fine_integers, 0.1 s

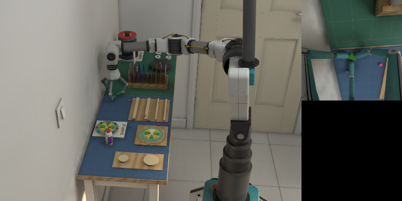R 712 -288 746, -1 0 -100, -89 46 0, 22, tips 0 -17 168, 15 9 167, -15 8 168. Base. Camera 109 1666 2099, 16 -81 -56, -98 -20 0
71156,-28768,74574,16255,-26829,-33,2152,0,-1737,16768,1480,867,16726,-1475,839,16771,0,0,0

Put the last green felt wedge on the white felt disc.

71166,-28776,73809,16171,-26925,-17,2124,0,-1690,16758,1491,866,16717,-1486,838,16763,3,-2,0
